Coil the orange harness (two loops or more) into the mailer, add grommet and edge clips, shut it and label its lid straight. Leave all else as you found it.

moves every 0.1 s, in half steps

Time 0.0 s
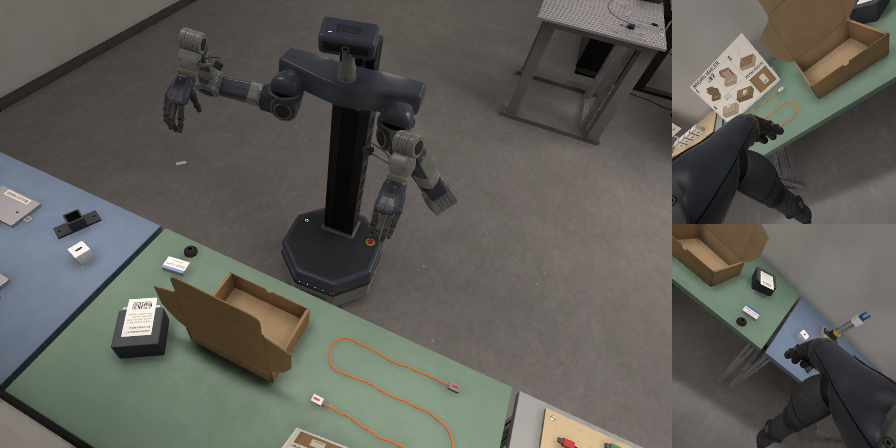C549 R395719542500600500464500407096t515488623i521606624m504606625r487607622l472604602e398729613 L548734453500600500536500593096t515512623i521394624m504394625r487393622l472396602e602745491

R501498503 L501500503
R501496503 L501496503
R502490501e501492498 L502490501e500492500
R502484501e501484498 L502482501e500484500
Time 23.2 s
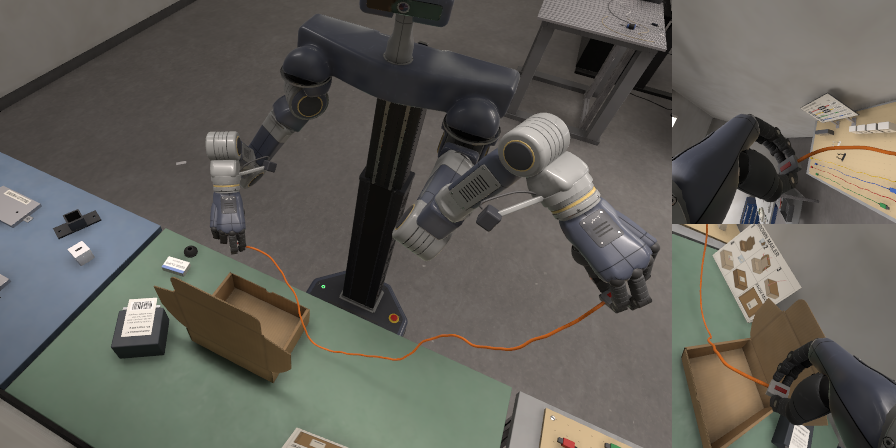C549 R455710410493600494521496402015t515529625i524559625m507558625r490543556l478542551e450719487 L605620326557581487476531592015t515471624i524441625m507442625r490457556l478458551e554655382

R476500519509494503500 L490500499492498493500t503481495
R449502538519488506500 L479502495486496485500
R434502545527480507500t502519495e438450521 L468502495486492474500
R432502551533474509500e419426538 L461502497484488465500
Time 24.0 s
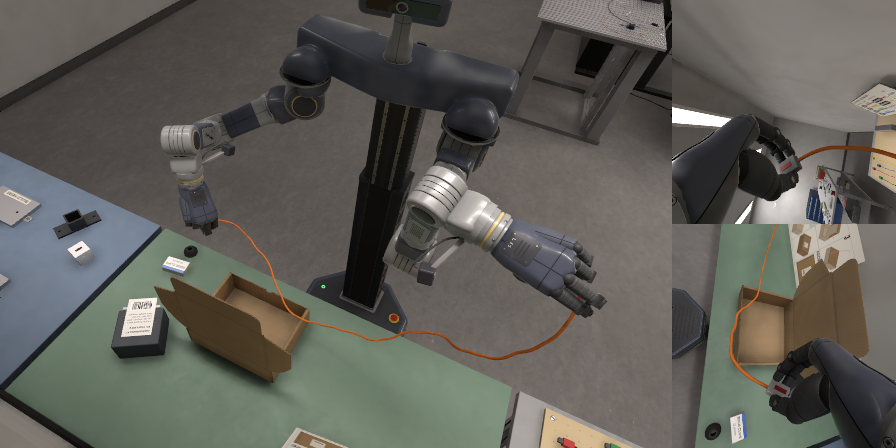C549 R430712429473592528550538422015t516529625i524559625m507558625r490543556l478542551e426693499 L591621325588546488481557580015t516471625i524441625m507442625r490457556l478458551e553679385

R448510552532454524500e462400538 L451508500486474459500
R456510548528452524500e471398530 L451506502486474461500
R462512544522450522500e481408530 L452506505486476466500
R470512538518450521500e492442523 L451506507486480472500
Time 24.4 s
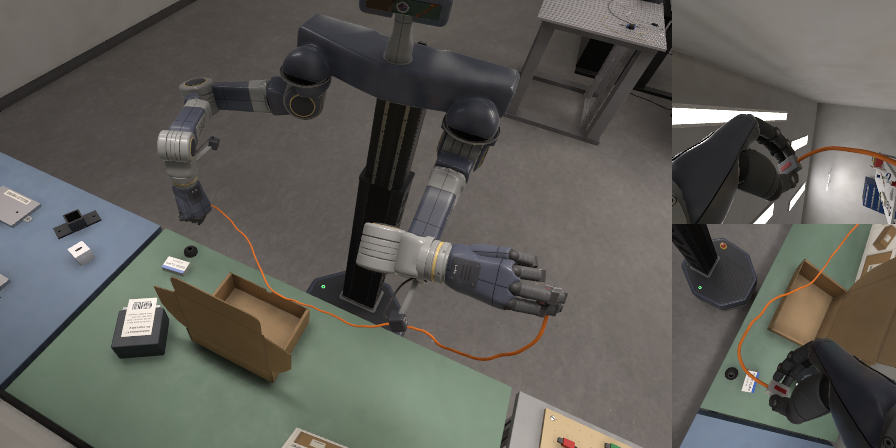C549 R418715440446578531564562455015t516529625i524559625m507558625r490543556l478542551e420671507 L579621325598518502486570570015t515471625i524441625m507442625r490457556l478458551e556685386

R481512530511450517500e500474519 L451504508488486481500
R491514520507448511500 L450502510487492489500
R504516506506446506500 L449500514487502494500
R519522488505444504500 L445502517488510498500
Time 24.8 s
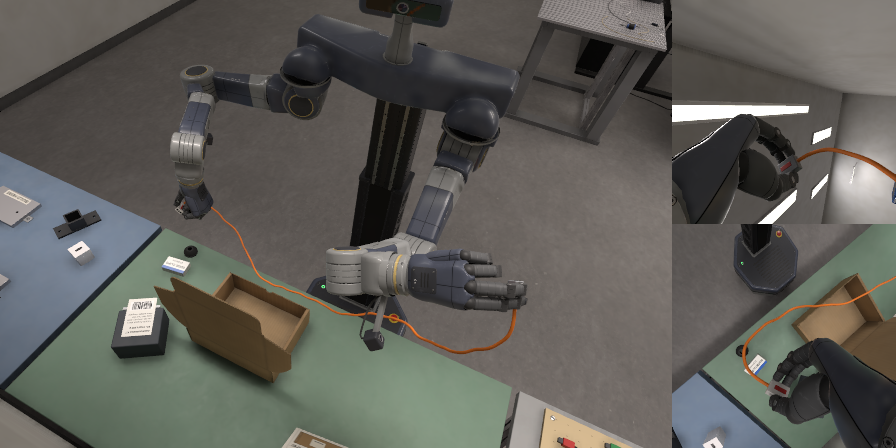C549 R414718443430571511569571486015t516529625i524559625m507558625r490543556l478542551e420668512 L567621327600507507490578562015t515471625i524441625m507442625r490457556l478458551e554685387

R534530467508438503500 L442504520489516502500
R546538452509434503500 L438508521488520504500
R557546437511432504500e489506433 L433510523489524507500
R565550427513430506500e492506413 L432510525489528507500
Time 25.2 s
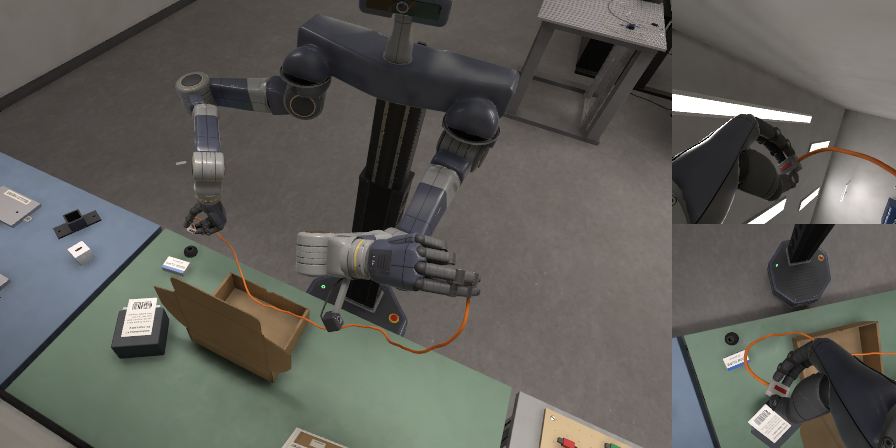C549 R423727432430569481565572525015t516529625i524559625m507558625r490543556l478542551e419670503 L553623331599510491497583556015t515471625i524441625m507442625r490457556l478458551e548686391

R570552420511428510500e500520403 L431508527489532507500
R575556416509428510500t500519494 L431508529491534508500
R575556416509430511500 L432508532492534510500
R573554417506430515500 L436508531492532510500
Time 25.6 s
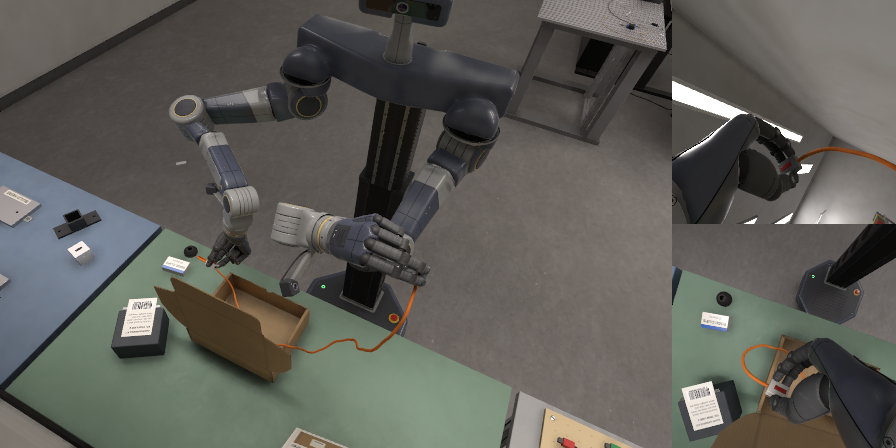C549 R439739412443567452535572560015t516529625i524559625m507558625r490543556l478542551e421674480 L536625336593514466505587549015t515471625i524441625m507442625r490457556l478458551e543689397

R569552422504434514500 L442508529495532509500
R563548428502440513500 L446506528497530509500
R552542440500446513500 L453502526497526509500
R542536453498452512500 L460500524499522510500
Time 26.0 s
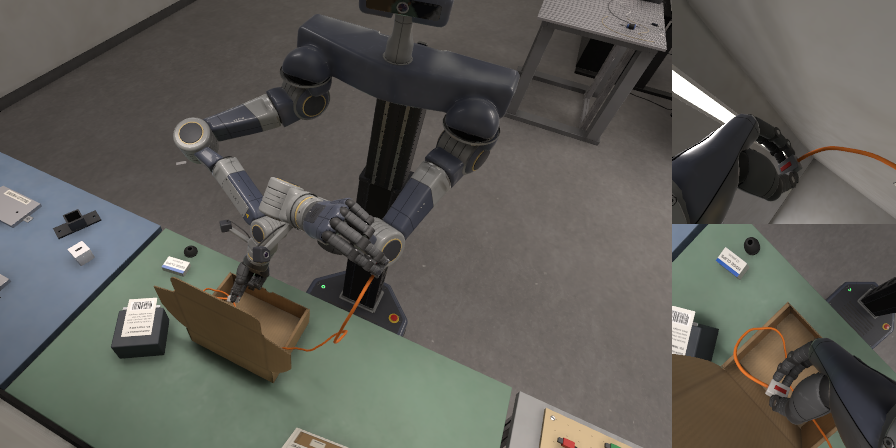C549 R453750395464563431496573568015t515529625i524559625m507558625r490543556l478542551e427677463 L523627341582519445510589545015t516471625i524441625m507442625r490457556l478458551e539692402

R534528463501456511500 L468494527501516509500
R529524470502460511500 L473488531504510508500
R526520475506462515500 L478482535505504510500
R524518474509462518500 L481474538509498511500
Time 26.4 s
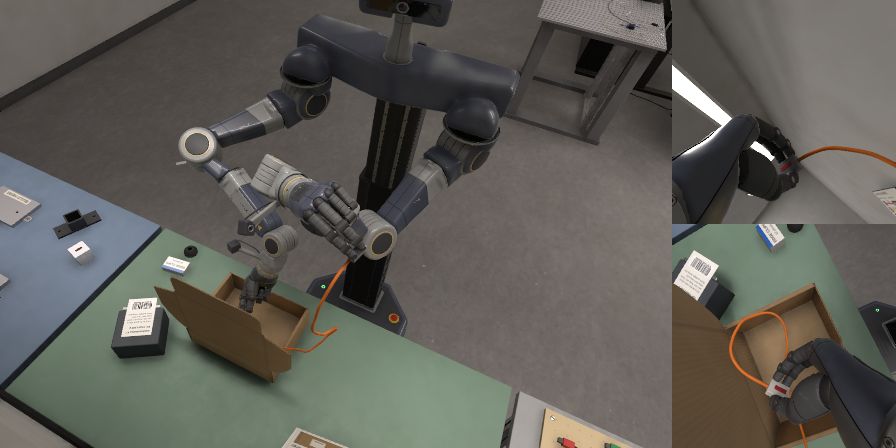C549 R460756387481562424468569564015t515529625i524559625m507558625r490543556l478542551e431677456 L515625347575525439507588546015t516471625i524441625m507442625r490457556l478458551e534689406

R524516474510462520500 L483468543509494511500
R523516476511464523500 L484464547510492514500
R522516478511466525500 L488460549509492516500
R522514480508466526500 L492458548509490516500
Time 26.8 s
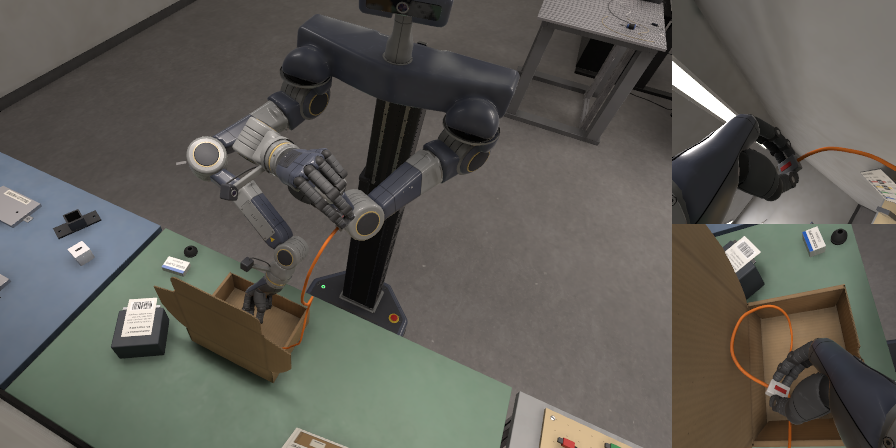C549 R465760381492566425440556556015t515529625i524559625m507558625r490543556l478542551e437676446 L511618357575537445496585552015t516471625i524441625m507442625r490457556l478458551e525676411

R519514481505468527500 L497460546511490518500
R518514483506472525500 L498462544510492520500e472430533
R517514487505478523500 L500466538507494522500e474436540
R517514489502482520500 L502470532507496522500e480444540
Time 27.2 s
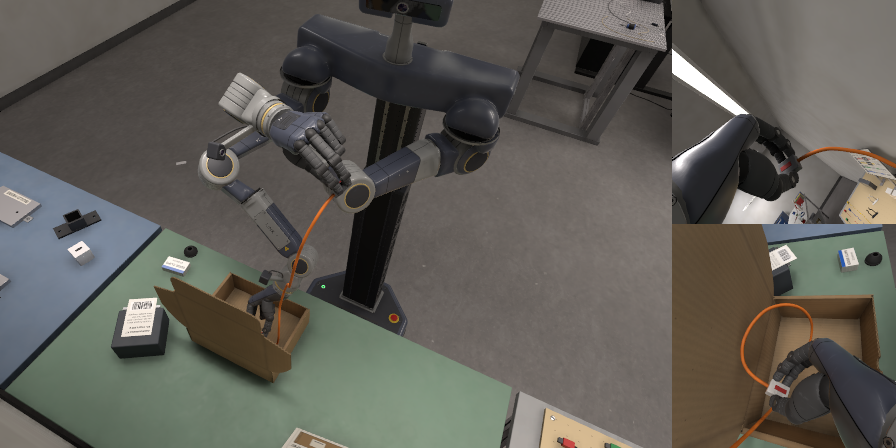C549 R468764377495568427419541543015t515529625i524559625m507558625r490543556l478542551e445676439 L509611366571552453480579558015t516471625i524441625m507442625r490457556l478458551e519661418

R513516492499486515500 L504478525507502522500e484454535
R510518495499490508500 L506484515507506522500e488466534
R510518497501494503500 L506492506506510521500e489480532
R509518499 L508498503506512521500e492490531
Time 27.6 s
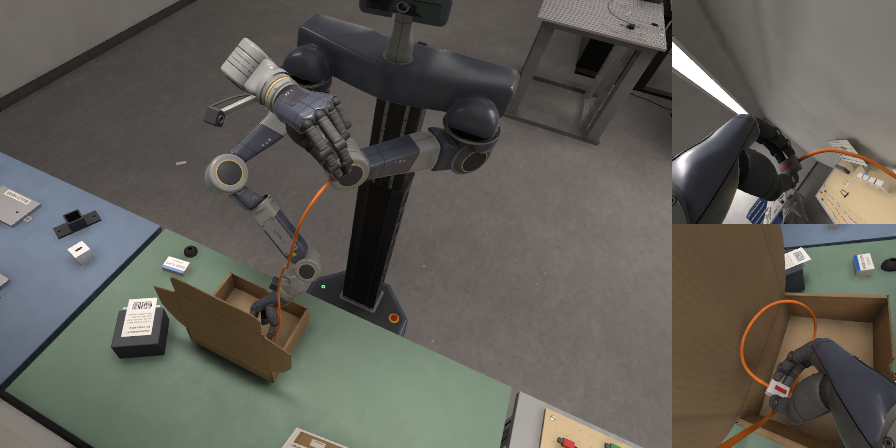C549 R471768376496568426414535536015t515529625i524559625m507558625r490543556l478542551e449679437 L509608370560565454470572563015t516471625i524441625m507442625r490457556l478458551e516654426

R508518501501498496500t501521493i498492497m499490496 L510504501506514521500e493496521
R508516503503496492500 L513506500506514521500e494498519
R507516504503496491500 L516510497509512522500e493494525
R509518505504496489500 L515514494509512524500e495496521
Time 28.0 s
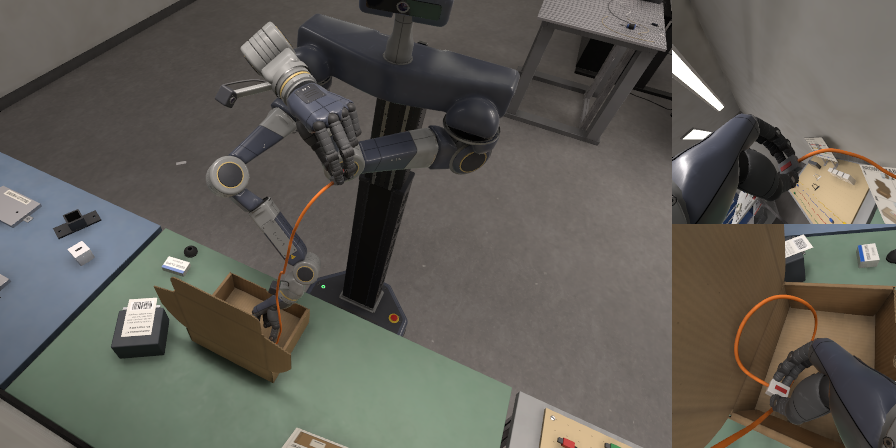C549 R472772376501569428414538535015t515530625i524560625m507559626r490543556l478542551e449681437 L510610369544577453466562570015t516471625i524441625m507442625r490457556l478458551e514653432

R508518507505496487500 L517516493509510524500e496496518
R508518507503494484500 L518520489511510525500e495490521
R508518509505494480500 L522522486512510525500e497492514
R509518511505492479500 L523526482512508525500e499494502
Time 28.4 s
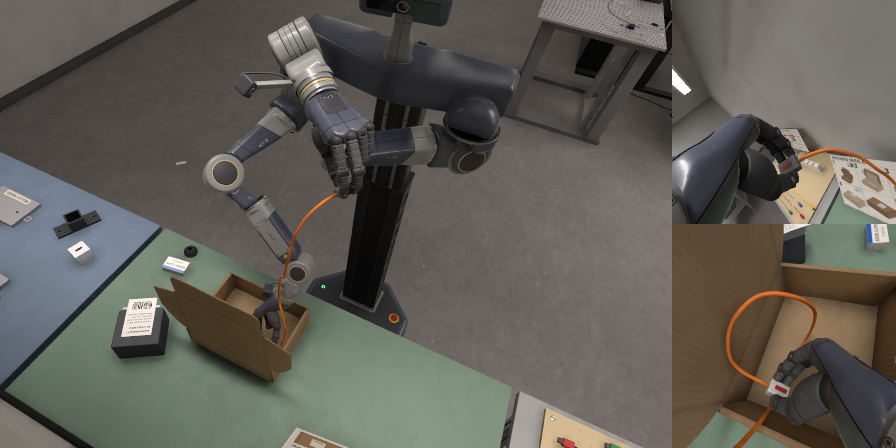C549 R474777377512570430418547533015t515530625i524560625m507559626r490543556l478542551e445682441 L513615366524587457461549578015t516471625i524441625m507442625r490457556l478458551e514652436

R508518513501492477500 L524532479512508527500
R507520515500494477500e477502524 L527534476514506528500
R509522518496496475500e480500521 L531538472514506526500
R511518517493496477500 L529538472512506525500
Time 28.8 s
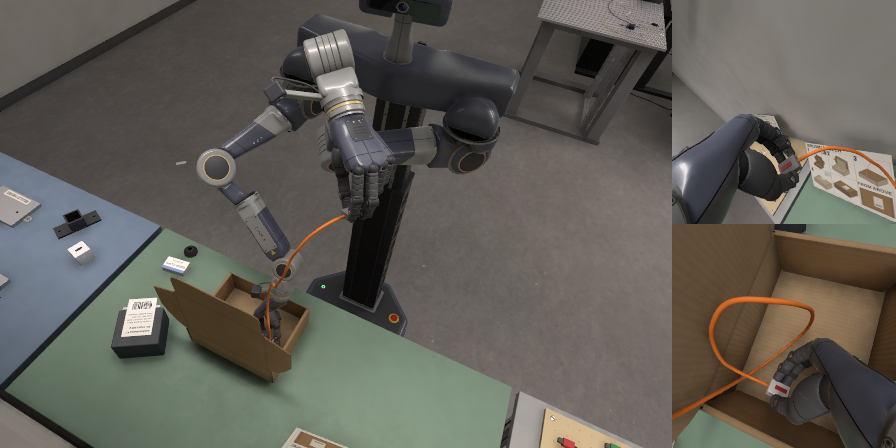C549 R476781380528566430427562529015t515530625i524560625m507559626r490543556l478542551e440682446 L517623361503594466457532584015t516471625i524441625m507442625r490457556l478458551e514652435

R508510513497498484500 L521524482507502515500
R504502506 L510506495502500505500
hold
hold
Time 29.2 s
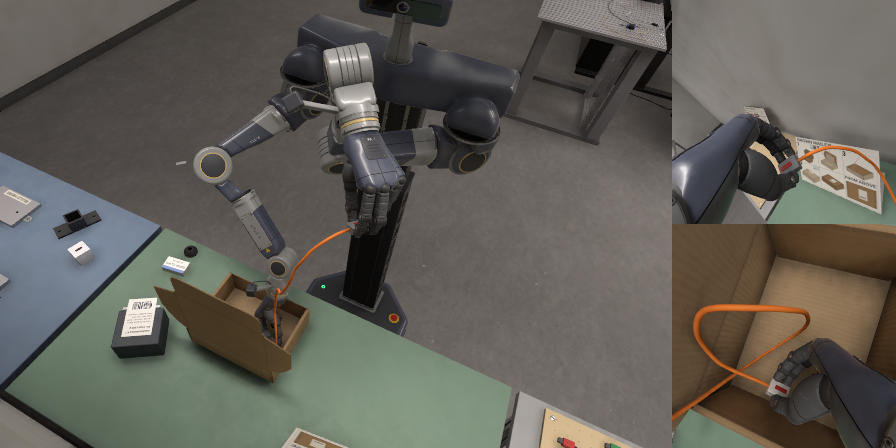C549 R477783382533563430431567528015t515530625i524560625m507559626r490543556l478542551e438683449 L519626359496595469456526586015t516471625i524441625m507442625r490457556l478458551e514652434

hold
hold
R504498501
L506498502
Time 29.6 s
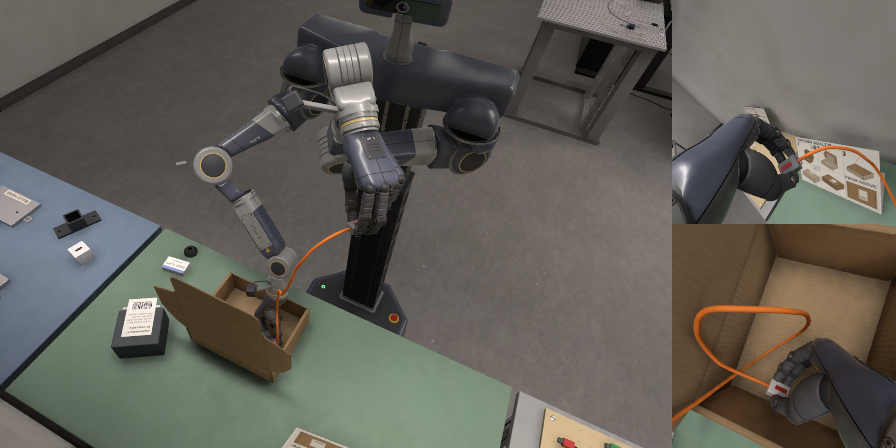C549 R477783382533563430431567528015t515530625i524560625m507559626r490543556l478542551e438683449 L519626359496595469456526586015t516471625i524441625m507442625r490457556l478458551e514652434

hold
hold
hold
hold
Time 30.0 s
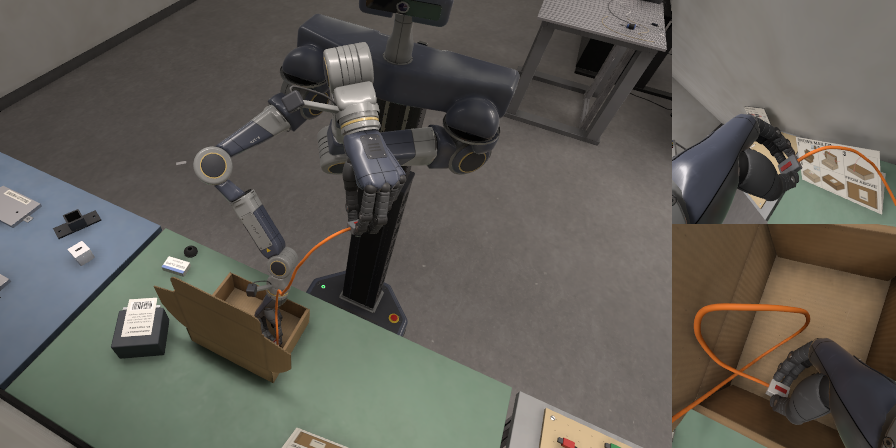C549 R477783382533563430431567528015t515530625i524560625m507559626r490543556l478542551e438683449 L519626359497595469456526586015t516471625i524441625m507442625r490457556l478458551e514652434

hold
hold
hold
hold
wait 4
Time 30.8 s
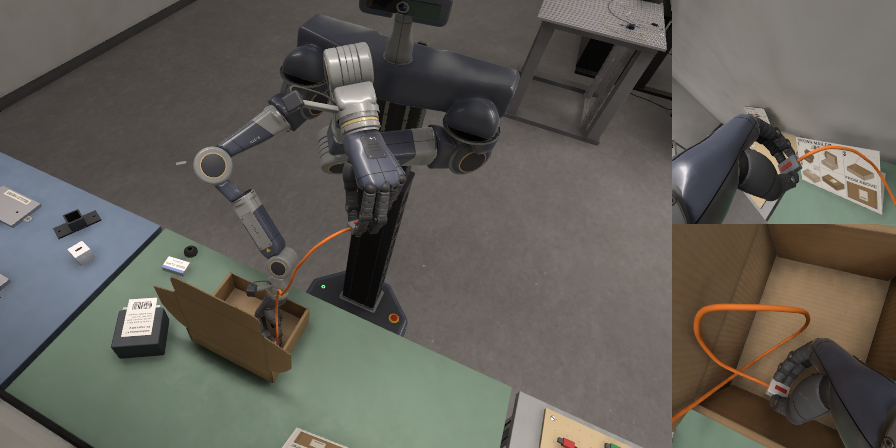C549 R477783382533563430431567528015t515530625i524560625m507559626r490543556l478542551e438683449 L519626359497595469456526586015t516471625i524441625m507442625r490457556l478458551e514652434

hold
hold
hold
hold
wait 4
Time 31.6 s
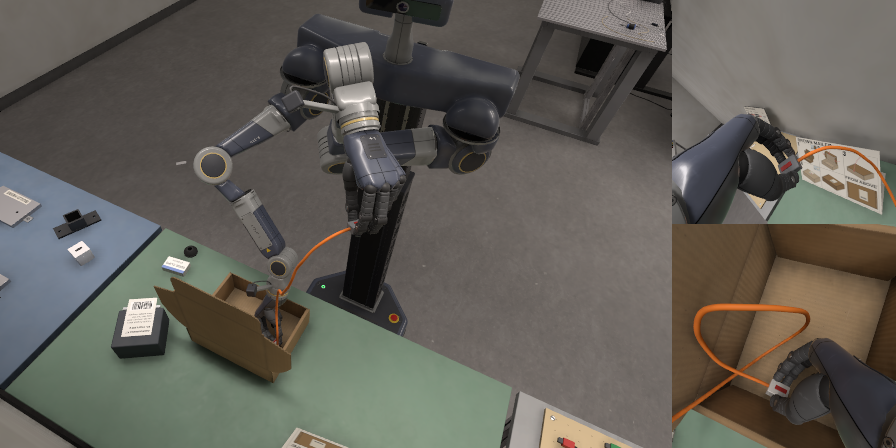C549 R477783382533563430431567528015t515530625i524560625m507559626r490543556l478542551e438683449 L519626359497595469456526586015t516471625i524441625m507442625r490457556l478458551e514652434

hold
hold
hold
hold
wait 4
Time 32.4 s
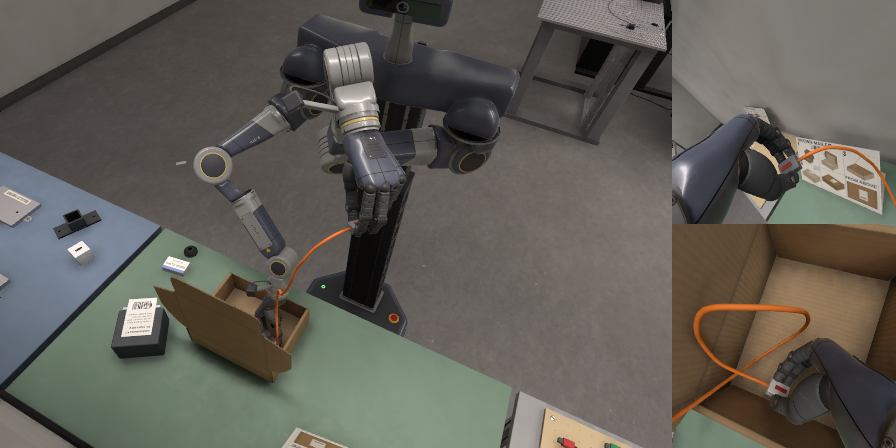C549 R477783382533563430431567528015t515530625i524560625m507559626r490543556l478542551e438683449 L519626359497595469456526586015t516471625i524441625m507442625r490457556l478458551e514652434

hold
hold
hold
hold
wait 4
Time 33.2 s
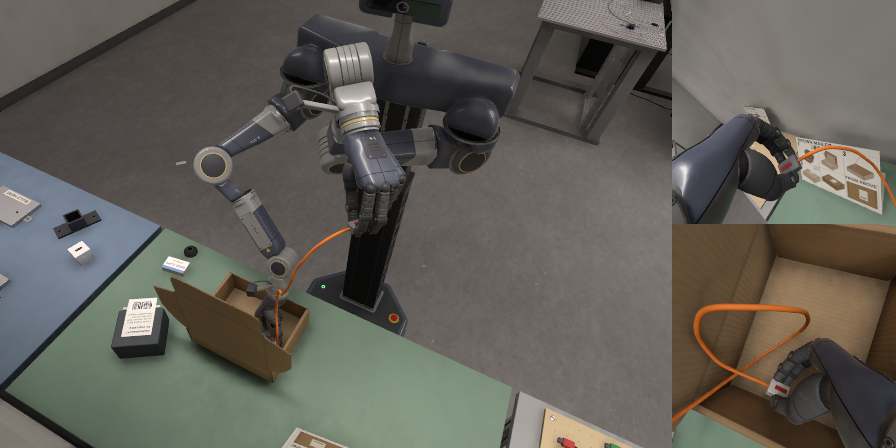C549 R477783382533563430431567528015t515530625i524560625m507559626r490543556l478542551e438683449 L519626359497595469456526586015t516471625i524441625m507442625r490457556l478458551e514652434

hold
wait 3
Rt502519494m499490495
Rt501509498i499496499m499495498
Rt500499500i500501500m500501500
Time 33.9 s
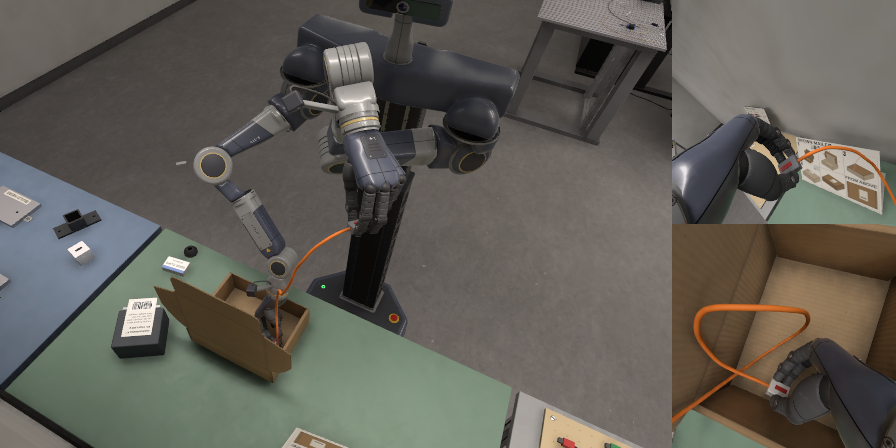C549 R477783382533563430431567528015t515529625i524560625m507559626r490543556l478542551e438683449 L519626359497595469456526586015t516471625i524441625m507442625r490457556l478458551e514652434

Rt500499500i500502500m500502500
Rt500498500i500503500m500503500
Rt500497500i500504500m500503500
Rt500494499i500507500m500509499r500499502l500499501
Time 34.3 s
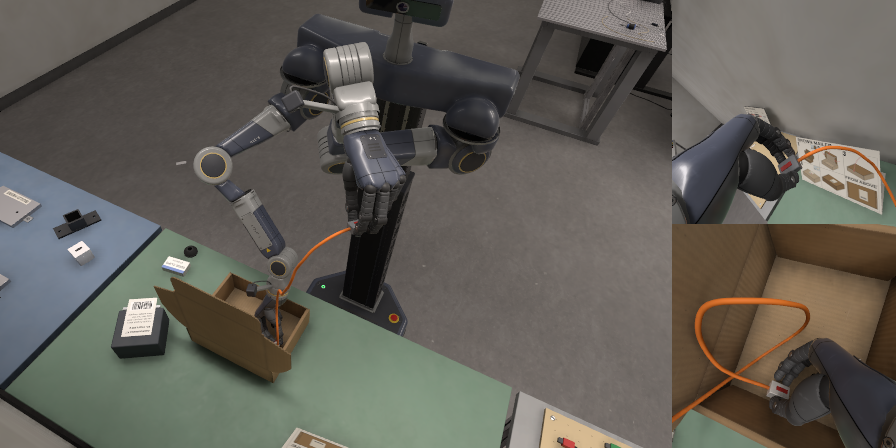C549 R477783382533563430431567528022t515527625i524563625m507563626r490543556l478542551e438683449 L519626359497595469456526586015t516471625i524441625m507442625r490457556l478458551e514652434

Rt500496499m500507499r500499504l500499503
Rt500499500r500497505
Rr500499506l501499506
hold
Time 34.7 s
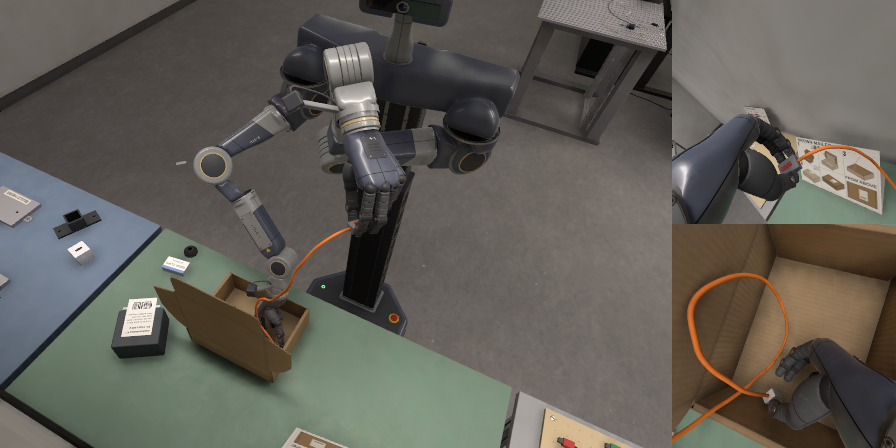C549 R477783382533563430431567528031t515523625i524569625m507570625r490540562l478540555e438683449 L519626359497595469456526586015t516471625i524441625m507442625r490457556l478458551e514652434

Rr500501503
Rt500501500r500500502l500500502
hold
hold
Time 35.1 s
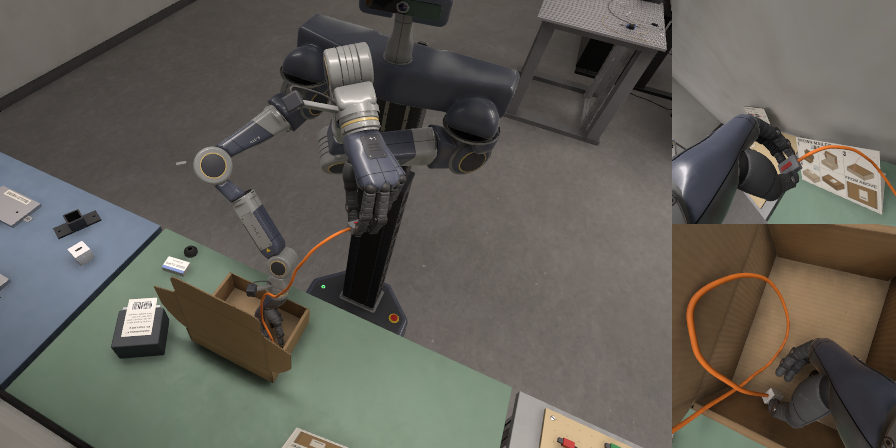C549 R477783382533563430431567528030t515524625i524569625m507570625r490540565l478540559e438683449 L519626359497595469456526586015t516471625i524441625m507442625r490457556l478458551e514652434

R498492506502502501500r500500501 L506506502500502500500
R477462536515520505500 L518536504501510496500
R453432570529540508500 L529566508505518491500
R446420585529552508500m500499500 L534578512506520489500e498560518
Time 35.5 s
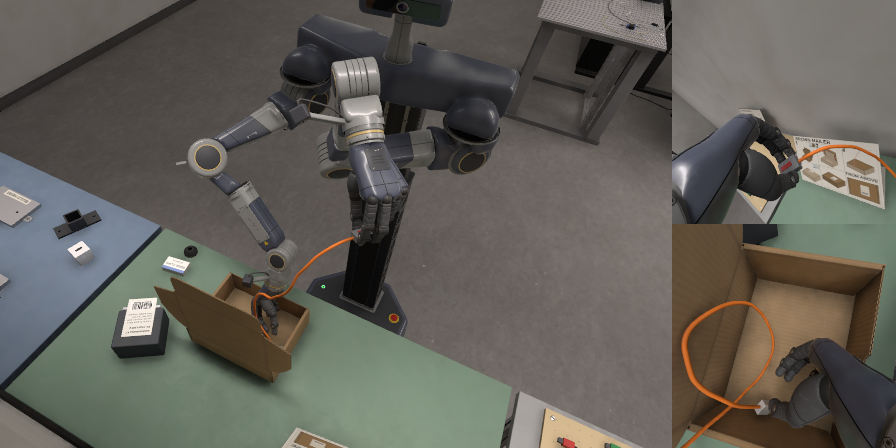C549 R471775390521571433435561545030t515524625i524569625m507570625r490540566l478540559e435676450 L522634359497596471463526589015t516471625i524441625m507442625r490457556l478458551e513659436

R447420586525560507500 L536578512506520489500e500560523
R449422582522562503500 L535578510506520487500
R449426575519560500500 L533574507505518487500t502481494m499509496
R450432572518560496500 L530572506504516489500
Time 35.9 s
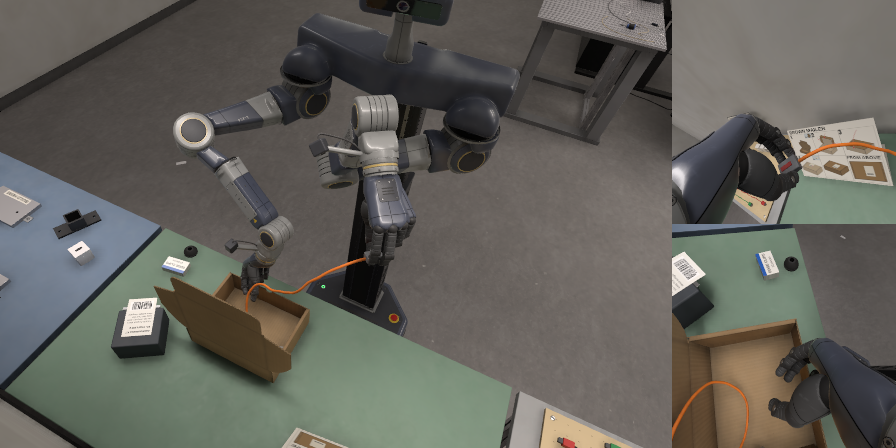C549 R458759408491582444461549578030t515524625i524569625m507569625r490540566l478540559e427665457 L529651361502597475479525595015t516471625i524441625m507442625r490457556l478458551e514672440

R449434567516560491500 L526570505506516489500
R450436561513558487500 L525566507506516487500
R449440556509558486500e472466577 L523562506505516487500e512544515
R451446551503558484500e477470581 L522558503504514489500e512538515
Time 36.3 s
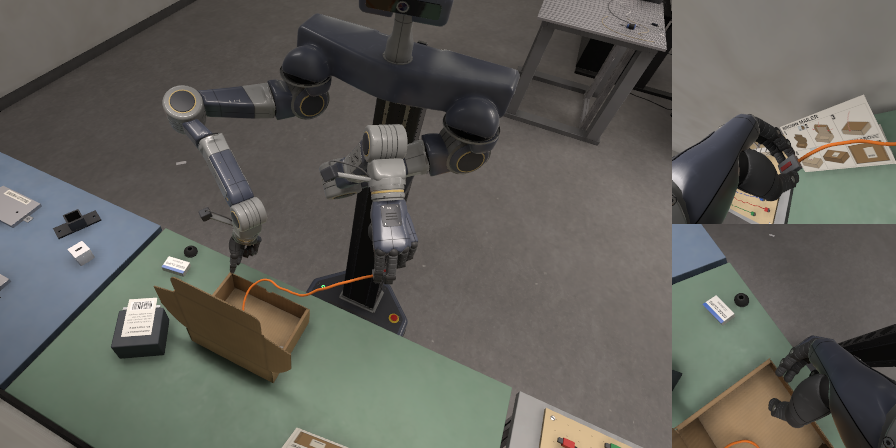C549 R446745422477589459504542590030t515524625i524569625m507569625r490540566l478540559e420658473 L534666362509597478493522597015t516471625i524441625m507442625r490457556l478458551e517683443

R451450544500556483500e481478586 L520556503504512489500
R451456538498552482500e489486583 L519552500505510487500e517540506
R452464530493552485500 L516550497505510487500
R447474513476550490500 L512546496505508487500
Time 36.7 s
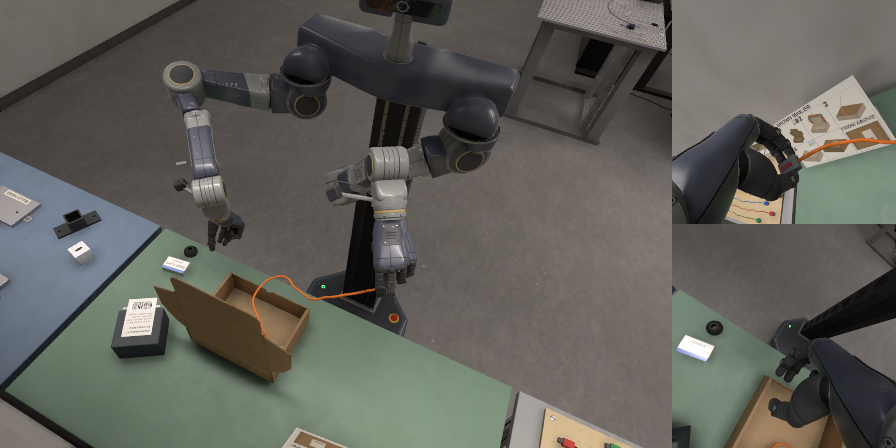C549 R435736430474591467545541579030t515524625i524569625m507569625r490540566l478540559e418654492 L537679362516597481504519598015t516471625i524441625m507442625r490457556l478458551e521692445

R442482497461544495500 L512540496503506486500
R443490493450536504500e512518599 L512538496503506484500
R447494494445530513500e521522605 L510536495505506485500e511514499
R451496496442526520500e529532601 L510534495506504483500e514520503
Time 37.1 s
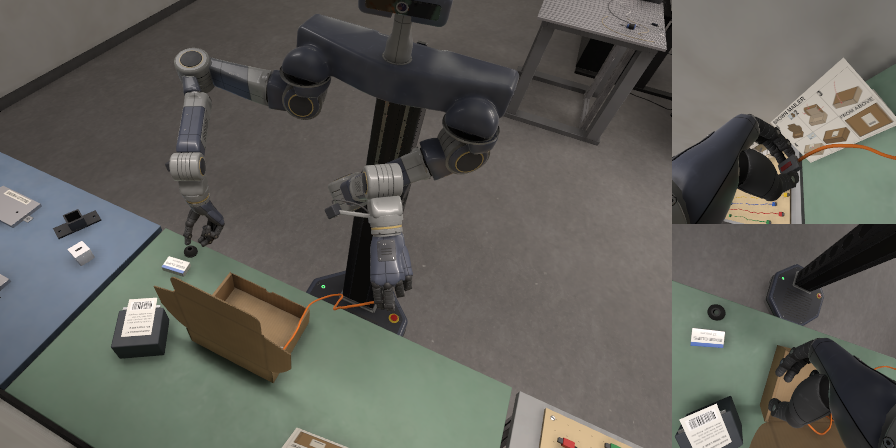C549 R421733428461575447563564544030t515524625i524569625m507569625r490540566l478540559e420658514 L539687361527595483511515598015t516471625i524441625m507442625r490457556l478458551e524698446

R453498495444522527500 L508534494506504483500
R460498493446522534500 L506534494508504484500
R465496490452524536500 L506532494508504484500
R474490489460530535500e543602536 L506528494507504486500
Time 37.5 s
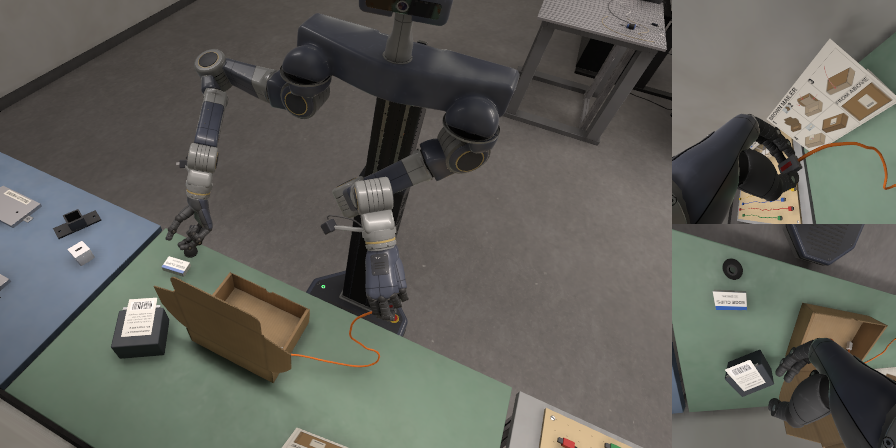C549 R409731426436538434549587503030t515524625i524569625m507569625r490540566l478540559e428669531 L541695360539591487515508599015t516471625i524441625m507442625r490457556l478458551e527703446

R480486489470538532500e545626509 L506528494507504486500
R493480489478550522500 L506528496508506488500
R504476489483560511500 L504528495508508490500
R512470489484562497500 L504528495509510492500
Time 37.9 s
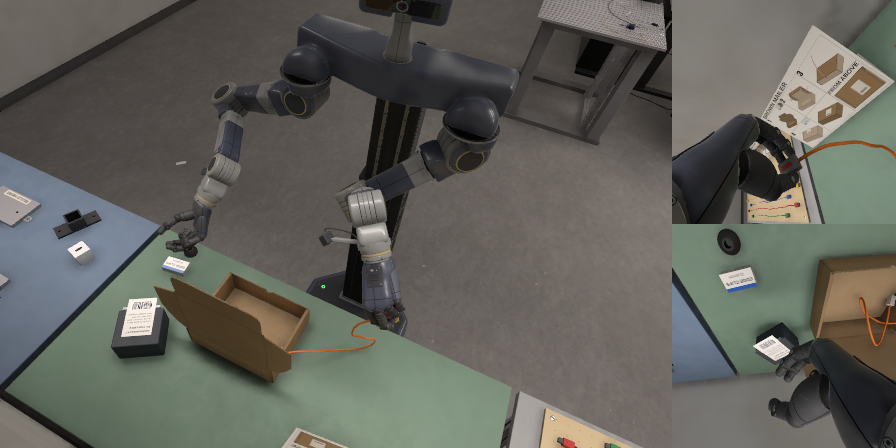C549 R405727425411516457530591473030t515524625i524569625m507569625r490540566l478540559e436694527 L542701358547588490520500598015t516471625i524441625m507442625r490457556l478458551e529705445

R514466490484562484500 L504528495509512492500
R515466493481558475500 L498528499510516495500
R514468496479554469500 L492528504510520497500
R510468501479550463500 L484526509510528497500
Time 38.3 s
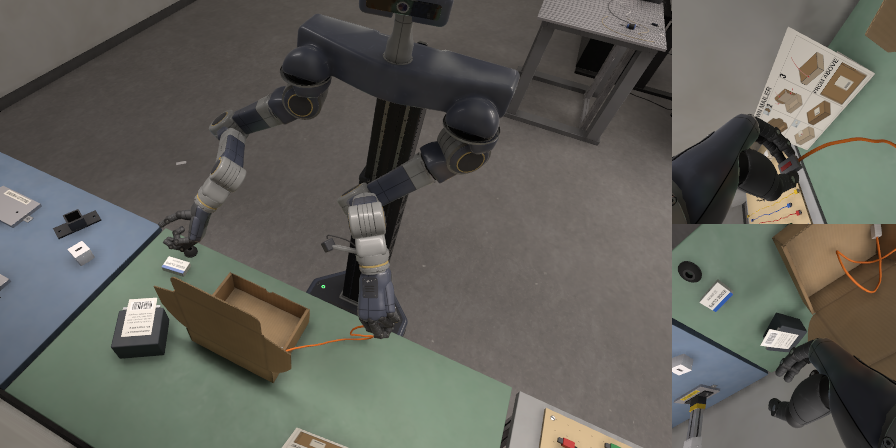C549 R407720425405530496528581448030t515524625i524569625m507569625r490540566l478540559e436704510 L541707358550586491532492595015t516471625i524441625m507442625r490457556l478458551e531708445

R507470504476546460500 L478526514510538497500
R504474508474542457500 L471526516510546497500e507508515
R502476511473540455500 L464526517510550495500
R499480515469536454500 L457526521511554493500t501481494i498508497m499508496
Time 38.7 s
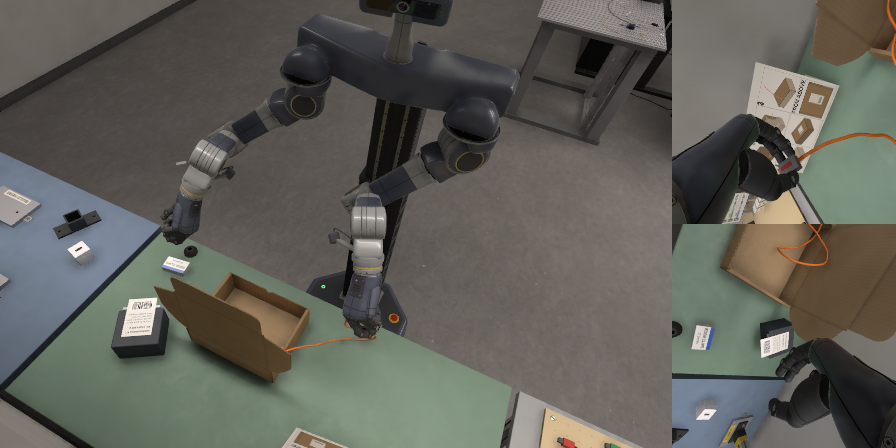C549 R408716427423561516530558424030t515524625i524569625m507569625r490540566l478540559e436706502 L534713360548585481560483578015t516471625i524441625m507442625r490457556l478458551e534710448

R499486516469530454500 L456524523509558492500
R498490512479520468500 L471516516506540496500
L492504506502516501500
R504498501 L502500501
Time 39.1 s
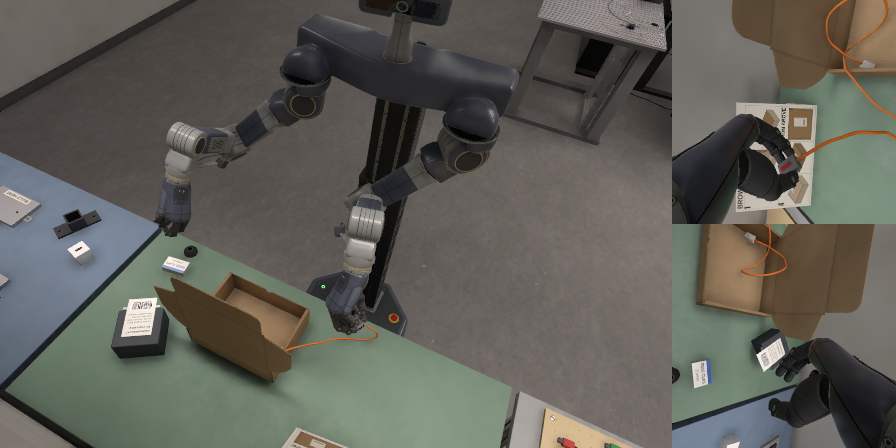C549 R408715430442580516529538412030t515524625i524569625m507569625r490540566l478540559e438709502 L527717363545585471579478557015t516471625i524440625m506442625r490457556l478458551e536712449

hold
hold
hold
R498498512484508478500 L478510514504528495500
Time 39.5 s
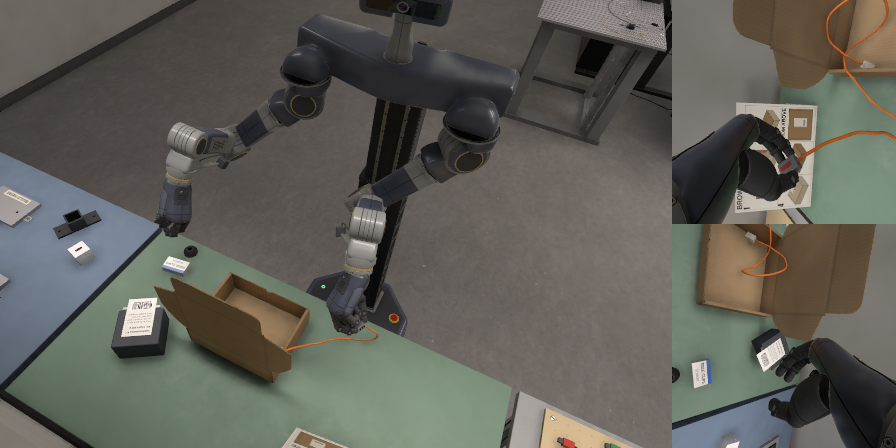C549 R408715429442580516529539412030t515524625i524569625m507569625r490540566l478540559e438709502 L527717363544585471579478557015t516471625i524440625m506442625r490457556l478458551e536712449

R496498524471518454500 L456520523506556489500e505504504
R496500530466518444500 L449524527505564487500e505506504
R495504532467514442500 L447524524504564489500e507506498
R494510536469512443500 L450526523504564489500e506506494
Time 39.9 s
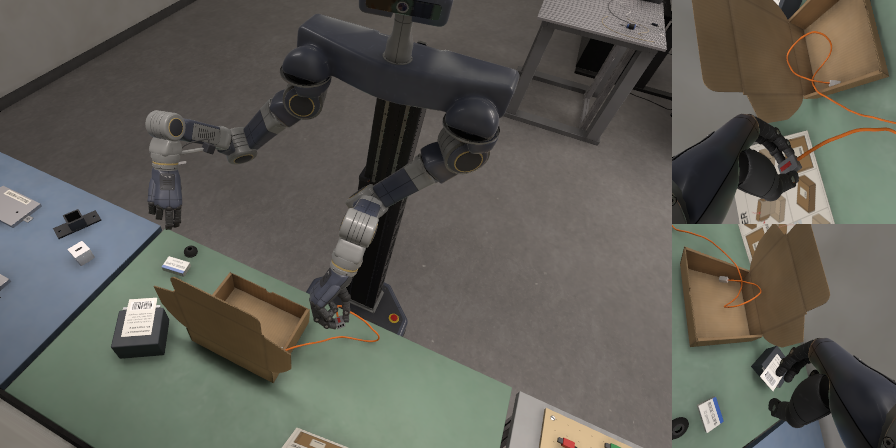C549 R408716435479598500527506404030t515524625i524569625m507569625r490540566l478540559e443713505 L515722367535582456594468515015t516471625i524440625m506442625r490457556l478458551e537714450

R497512535471510448500 L453526520503562486500e504504493
R499506521482504466500 L454526518501560485500e503504491
R502500507 L454524518498560487500e501502490
L451522515494562485500e499500489
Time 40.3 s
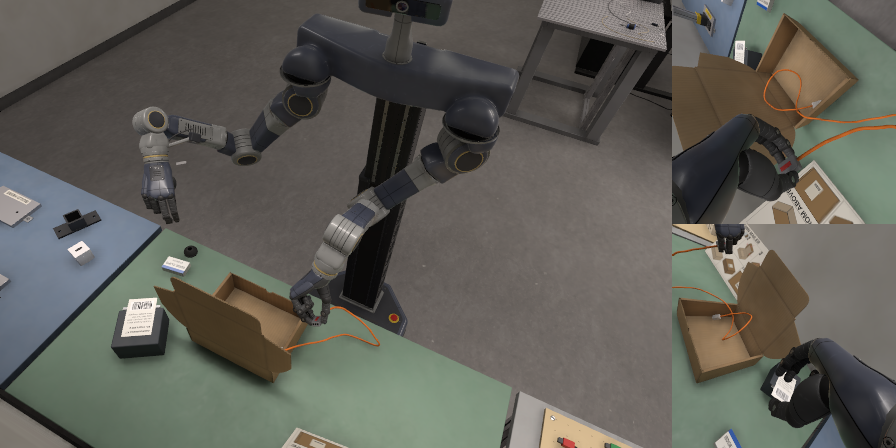C549 R408718439504599486522485403030t515524625i524569625m507569625r490540566l478540559e447716506 L503728371520579443586458472015t516471625i524440625m506442625r490457556l478458551e538715448

L449520514493566485500e499498485
L447520513491568484500t500481494e499496485
L445522513488568485500e497496484
L443520512487568489500
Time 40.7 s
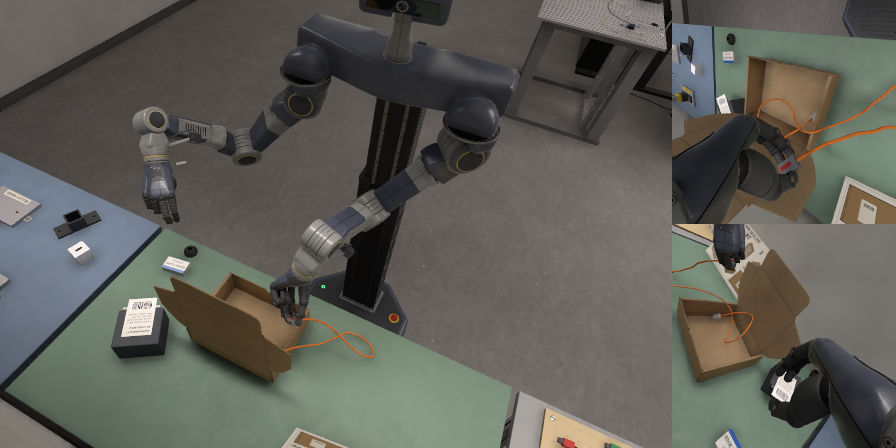C549 R408718439504599487522486403030t515524625i524569625m507569625r490540566l478540559e447716506 L490732373498574432556445438015t515471625i524441625m506441625r490457556l478458551e538714445

L441520512484566490500
L444522510484566492500
L446522511484564492500
L449522512482560496500e497496490
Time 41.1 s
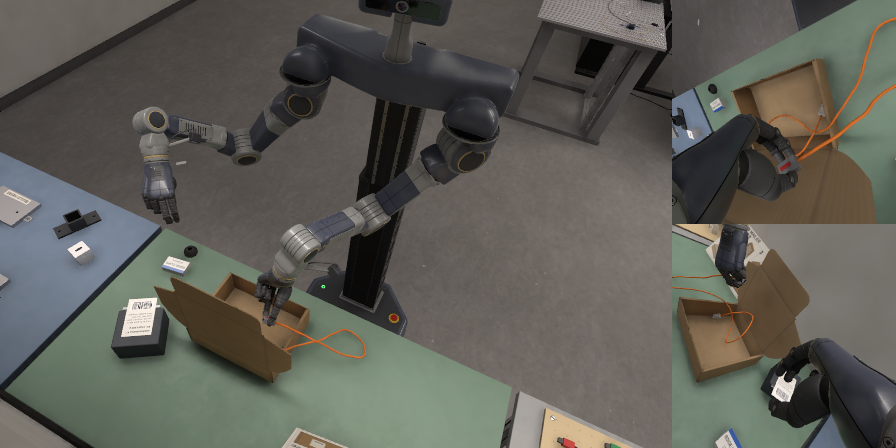C549 R408718439504599487522486403030t515524625i524569625m507569625r490540566l478540559e447716506 L475737375468566432517434427014t515471624i524441625m506441625r490457556l478458551e538714442

L451524515484558499500e498498495
L454528516485554501500
L458530517485548501500
L464534519487544500500
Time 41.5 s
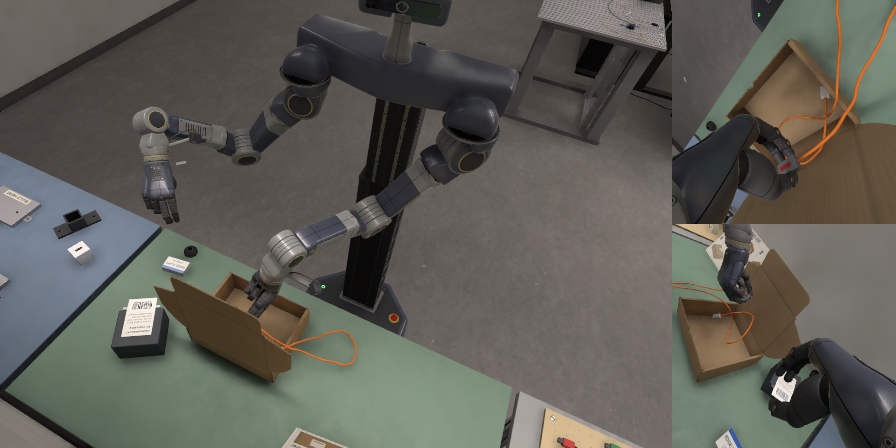C549 R408718439504599487522486403030t515524625i524569625m507569625r490540566l478540559e446716506 L463744379443559443488425435014t515471624i524441625m506441625r490457556l478458551e539715440

L468538521489540501500
L470542519489536501500
L470540519489534502500e517508476
L470538519488532504500e530512449
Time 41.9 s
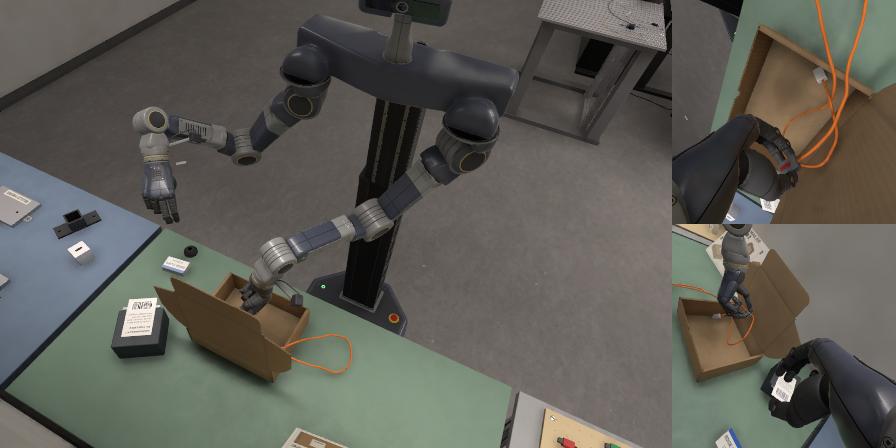C549 R408718439504599487522486403030t515524625i524569625m507569625r490540566l478540559e446716506 L455752384428555457471420448014t515471624i524441625m506441625r490457556l478458551e541716437

L472540520489530502500e536508432
L471544522489528502500e530500430
L471546524490526505500e522492436
L474550527490520505500e510488459
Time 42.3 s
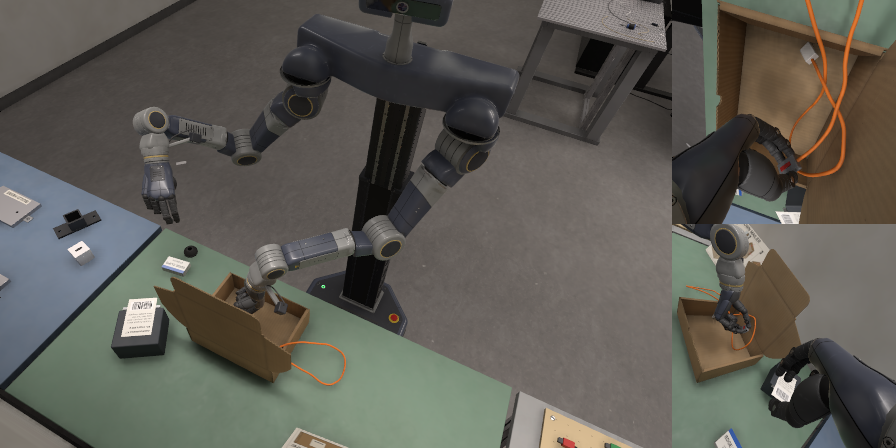C549 R408718439504599487522486403030t515524625i524569625m507569625r490540566l478540559e446716506 L447762389419550468463415462014t515471624i524441625m506441625r490457556l478458551e548716423

L476554532488516504500e497490484
L475554536488514504500e488490498
L475554536488512504500t503481494e480486502
L476554534488512504500e472482501
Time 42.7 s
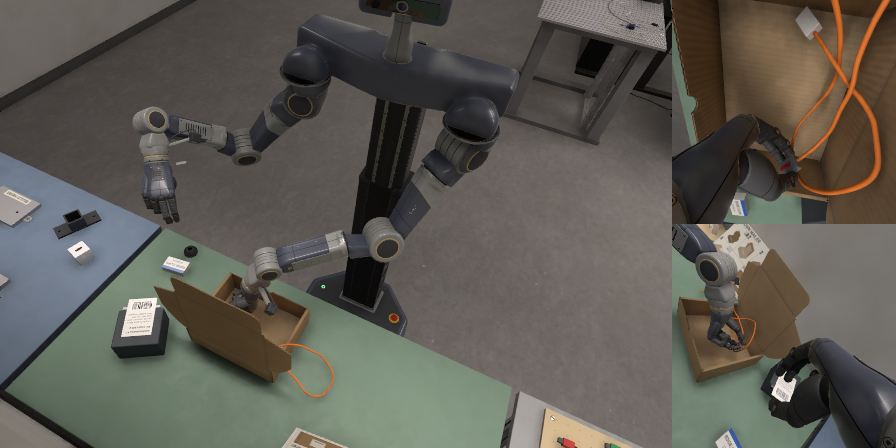C549 R408718439504599487522486403030t515524625i524569625m507569625r490540566l478540559e447716506 L441775396415545472462411474014t515471624i524441625m506441625r490457556l478458551e546714422

L476552532489512502500e465476503
L487532521493508502500e473480504
hold
hold
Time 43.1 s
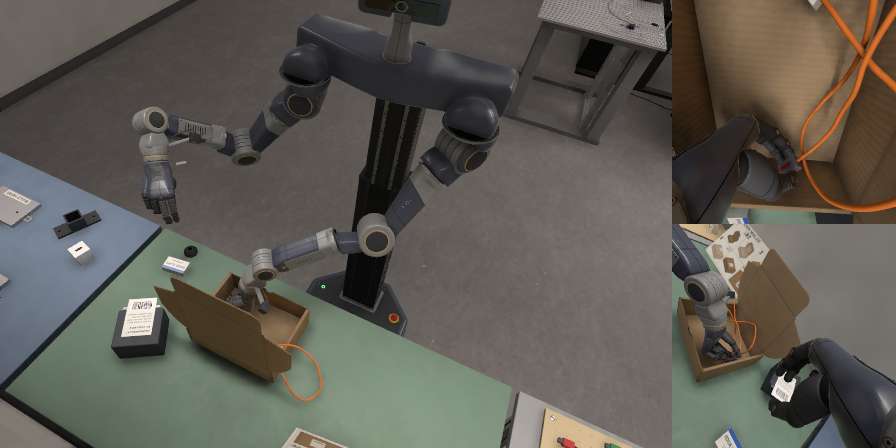C549 R408718439504599487522486403030t515524625i524569625m507569625r490540566l478540559e447716506 L437782400413542475462409482014t515471624i524441625m506441625r490457556l478458551e541711422

hold
hold
hold
L526464492506484496500
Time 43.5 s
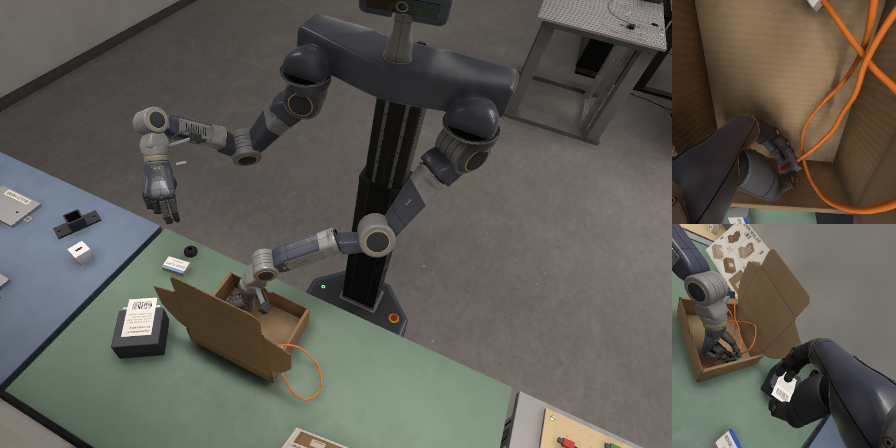C549 R408718439504599487522486403030t515524625i524569625m507569625r490540566l478540559e447716506 L437782400413542475462409482014t515471624i524441625m506441625r490457556l478458551e541711422

L550428483511466491500
L565412478515456488500
L569404477517450489500
L569398477518444489500
